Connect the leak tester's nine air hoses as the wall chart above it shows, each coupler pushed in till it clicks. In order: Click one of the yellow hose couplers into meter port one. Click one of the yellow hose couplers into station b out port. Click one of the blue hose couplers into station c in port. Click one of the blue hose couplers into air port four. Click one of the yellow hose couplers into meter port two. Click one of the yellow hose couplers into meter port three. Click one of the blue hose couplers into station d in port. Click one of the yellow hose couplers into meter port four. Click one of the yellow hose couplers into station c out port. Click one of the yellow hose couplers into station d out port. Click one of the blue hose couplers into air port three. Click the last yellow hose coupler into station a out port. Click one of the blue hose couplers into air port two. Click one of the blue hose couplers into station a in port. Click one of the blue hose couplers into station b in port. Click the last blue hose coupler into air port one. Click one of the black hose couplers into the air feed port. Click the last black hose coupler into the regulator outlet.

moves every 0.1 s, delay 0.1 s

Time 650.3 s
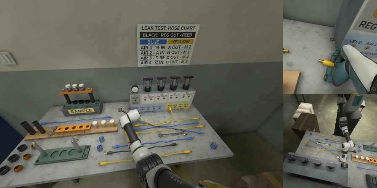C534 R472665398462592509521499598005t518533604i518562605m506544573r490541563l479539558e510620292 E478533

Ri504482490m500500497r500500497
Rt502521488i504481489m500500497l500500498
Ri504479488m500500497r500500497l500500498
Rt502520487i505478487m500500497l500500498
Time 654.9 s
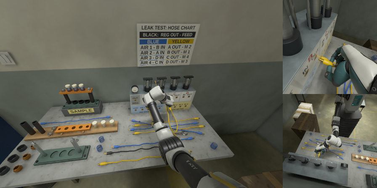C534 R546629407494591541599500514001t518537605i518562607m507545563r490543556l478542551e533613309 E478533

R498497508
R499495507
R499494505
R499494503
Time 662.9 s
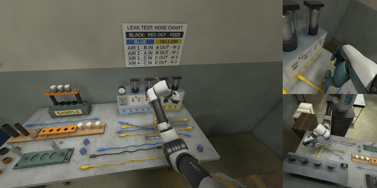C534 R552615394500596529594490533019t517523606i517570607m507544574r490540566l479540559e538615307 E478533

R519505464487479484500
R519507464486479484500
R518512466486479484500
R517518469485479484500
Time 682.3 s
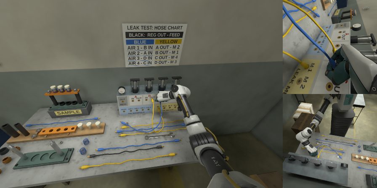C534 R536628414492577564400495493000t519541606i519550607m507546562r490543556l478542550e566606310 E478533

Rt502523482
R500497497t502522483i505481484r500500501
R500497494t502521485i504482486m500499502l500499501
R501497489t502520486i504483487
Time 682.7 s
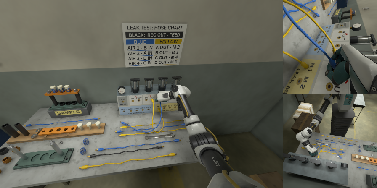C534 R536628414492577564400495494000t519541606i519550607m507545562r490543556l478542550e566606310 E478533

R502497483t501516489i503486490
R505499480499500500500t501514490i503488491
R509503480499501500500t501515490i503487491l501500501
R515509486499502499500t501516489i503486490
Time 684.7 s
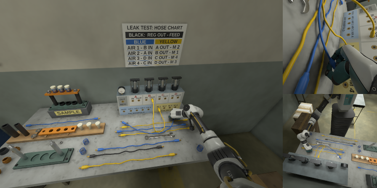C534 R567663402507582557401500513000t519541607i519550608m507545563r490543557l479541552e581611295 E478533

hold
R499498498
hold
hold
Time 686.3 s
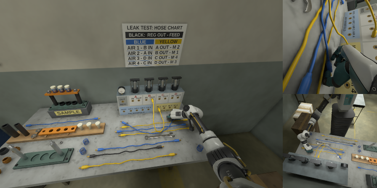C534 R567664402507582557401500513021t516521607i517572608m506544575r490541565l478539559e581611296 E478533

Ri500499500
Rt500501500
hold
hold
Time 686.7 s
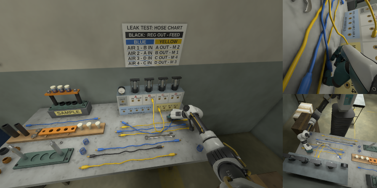C534 R567664402507582557401500513019t517523606i517570608m506544575r490540566l479539560e581611296 E478533

hold
hold
R500498499502504499500
R500498498504508498500
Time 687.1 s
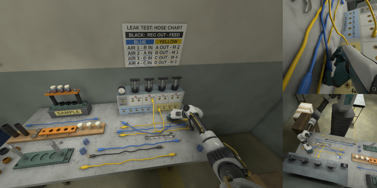C534 R567664402507582557401500513019t517523607i517570608m506544575r490540566l479539560e581611296 E478533

R499498497506512497500
R499497496508516497500
R499497496510518497500
R500497497511518496500
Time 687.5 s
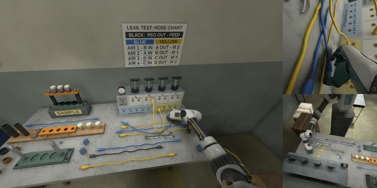C534 R567664402519577561404502528019t517523607i517570608m506544575r490540566l479539560e582615289 E478533

R500498498510517496500
R499498498508515497500
R498500498506510498500
R499501499504505499500
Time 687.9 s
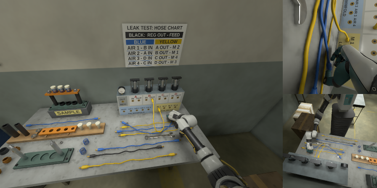C534 R568663402537568563413500550019t516523607i517570608m506544575r490540566l479539560e578622281 E478533

R500501499
R500501499500501499500
Rt501500500
hold
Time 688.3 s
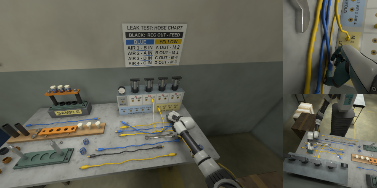C534 R568664402540566564416500554019t516524606i517570608m506544575r490540566l479539560e576624280 E478533

hold
Rt502505500i501495500
Rt501505500
Ri500495500
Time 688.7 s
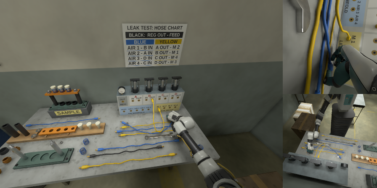C534 R569664402541566563416500554017t516524607i517569608m506544575r490540566l479539560e576624280 E478533

Ri500495500
Ri500495500
Rt501503499i500495500
Rt502504499i501495500
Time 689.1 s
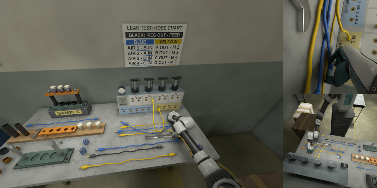C534 R569664402541566563416500554011t516527607i518562608m506544574r490540566l479539560e576624280 E478533

Rt501504500i500495500
Rt501504500i501495500
Rt501504498i501496498l500500499
Rt502515492i503486491m500500497r500500498l500500498
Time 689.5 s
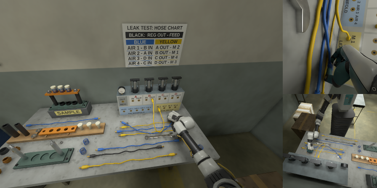C534 R569664402541566564416500554006t517530607i518558609m506543574r490540566l479539560e576624280 E478533

Rt504525485i505478483r500500497l501500497
Rt504527483i506475481m500500497
Rt504527482m500500497r500500497l501501497
Rm500500497r500500497
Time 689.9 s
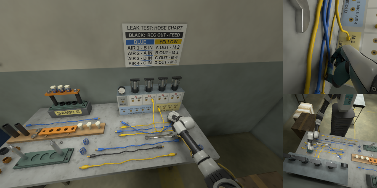C534 R569664402541566564416500554004t517532607i519558608m506544571r490540563l479539557e576624280 E478533

Rt504527481i506474480m500500497l500500498
Rm500500497r500500497l500500498
hold
R499497500m500500497r500501497l500501498
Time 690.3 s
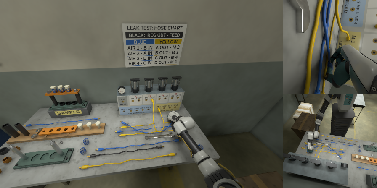C534 R569664402541566563416500554004t517533607i518558609m506544568r491540560l479540554e576624280 E478533

R499495500
R499489498t504526482i506474481m500500497r499501498l500501498
R499482494t503522486i505477485m500500497r499501498l500501498
R498478484t502518489i504481488
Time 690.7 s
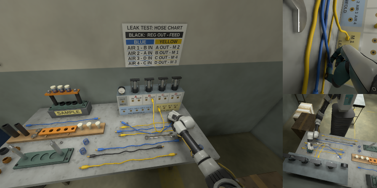C534 R569662401541566563416500554004t518533608i518558609m507544564r490541557l479541552e577624280 E478533

R497477470t501514491i503485491m500501498r500501499l500501499
R496477458500499500500m500502499r500502499
R496477451499499499500t502517490i504482489m500501500r500502500
R492475453t502520488i504480487
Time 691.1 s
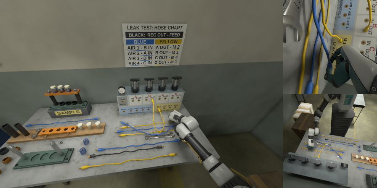C534 R568654391541565564416500554004t518532608i519558609m507545561r490542555l478542550e588620271 E478533

R487470461500500499500t503522486i505478485m500500501
R481464471502500499500t503525483i506476482
R476458479503500499500t503527481i506475480
R473455486503499500500t503528479i507474479
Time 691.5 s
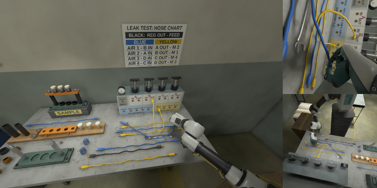C534 R563642375541564564415501553005t518532608i518558609m506545562r490543555l478542550e603608264 E478533

R473454491502497500500
R475458500499493498500
R478465512495487497500t502525483i506476482
R480471521492481497500t501520486i504480486m500500498r500501499l500500499
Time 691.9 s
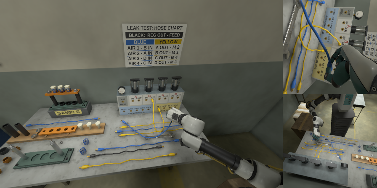C534 R553625371539563568413501549004t519532608i518558609m506545562r490543555l478542550e609597270 E478533

R484478525492478498500t500516490i503484490
R485481526494477500500t501518488i504482488m500500499r500500499
R485483526498475504500t501521486i504479485m500500501r500499500l500500501
R485485527502474507500t502523484i504477483
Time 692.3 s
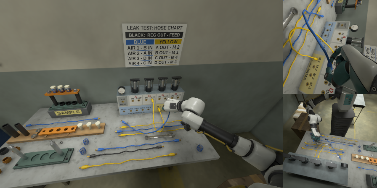C534 R547616380522568570403507523004t518532608i519558609m507545561r490544555l478542550e608591281 E478533

R488490528505477508500t503526482i506475481
R489499527505482508500t503528480i506474479m500500501r499500501
R491511526504489506500l501500500
R493522525502494503500t502524484i505477483
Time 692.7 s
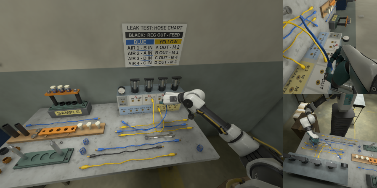C534 R541612392492566575400497492004t519532608i518558609m506545562r490543555l477542550e600596289 E478533

R494528522t501520487i504480486m500501498r500501498l500500499
R496527520t500516490i503484490
R497520517t501517490i504483489m500500499r500500499
R498512514t501520488i504480487m500499501r500500501l501500501
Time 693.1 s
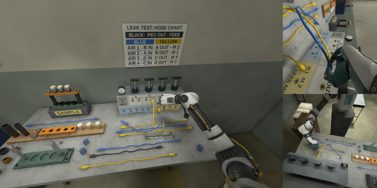C534 R538623401486564575401494486005t518532608i519558609m506546561r490544554l477542550e586607295 E478533

R498505509t501519488i504481487
R498501505t500514491i503485491
hold
R499498500t501514492
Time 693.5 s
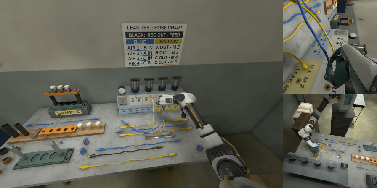C534 R538627406486564575401495486004t518532608i519558609m506545562r490544555l478542551e580609298 E478533

hold
hold
hold
R499499503
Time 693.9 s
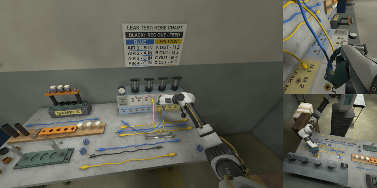C534 R538627406486564575401495487004t518532608i519558609m506545562r490544556l478542551e580609298 E478533

R497499507
R497499509
R497499509
R499498509497498499500
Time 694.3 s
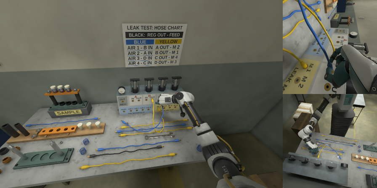C534 R537627409486564575401495487004t518532608i519558609m506545562r490544556l478542551e576609301 E478533

R500495507495497499500
R500494504496497499500t502515491i502484489m500500501
Rt502518489i503481487
Rt502521487i503479485
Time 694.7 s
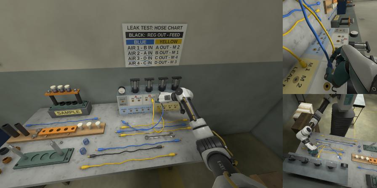C534 R537627412484568572402495484004t518532607i520558609m506545562r490544556l478542551e572607306 E478533

Rt502523485i504477483
Rt503525483i505475481
R500497501t504528481i506474479
R500497504500500500500
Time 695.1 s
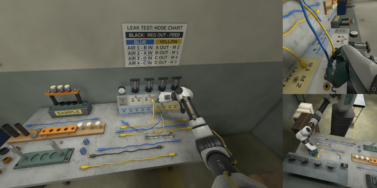C534 R537627412484568571402495483004t518532607i519558609m506545563r490544556l478542551e572607306 E478533

R500497508500498500500
R500496511501497500500
R500496512501496500500
R501496514501496500500
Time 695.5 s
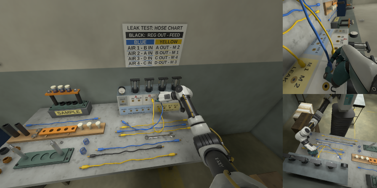C534 R536626414482569570402494480004t521533608i518558608m506545563r490544556l478542551e570605309 E478533

R500496515501497500500
hold
R500497512501500499500
hold
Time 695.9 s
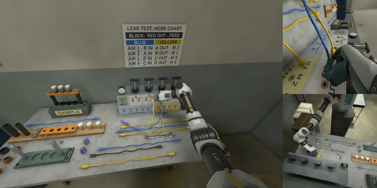C534 R536626417478568569403494475002t526535606i518559608m506545563r490544556l478542551e566602314 E478533

R500497510
R500497510501501500500
hold
Rt495523484
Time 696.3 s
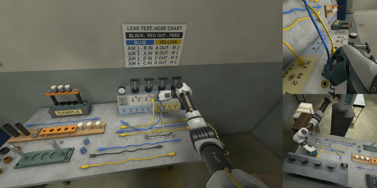C534 R536626417478569569404495474001t527537605i518560608m506545563r490544556l478542551e566601315 E478533

hold
hold
R499497508t497515491i504480489
R499497506t499504498i501494498
R500497505t500499500i500501500
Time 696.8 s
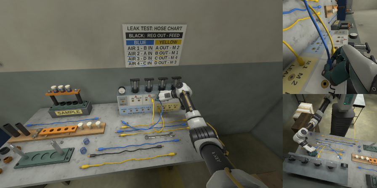C534 R536626417478569569404495474001t527537605i518560608m506545563r490544556l478542551e566601315 E478533

R500498502t499496502i499504500
R499499498t498493501i499507500m500500501r500499501l500499501
R499499494500501500500t496491501i499507499m500499505r500498504l500498504
R500499491499504500500t492494500i500504499m500498507r500497507l501498506
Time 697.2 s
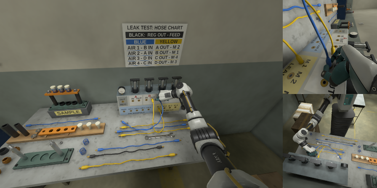C534 R536626417478568570403495475007t527533606i517564609m506545563r490543556l478542551e567601312 E478533

R500500490498507500500t492497500i500501499m500498508r500499503l502497505
R500501490498508499500i500499500m500500506r500498504l501498503
R499500491498508499500r500499503l501499502
R499499494t499500500m500501502r500499503
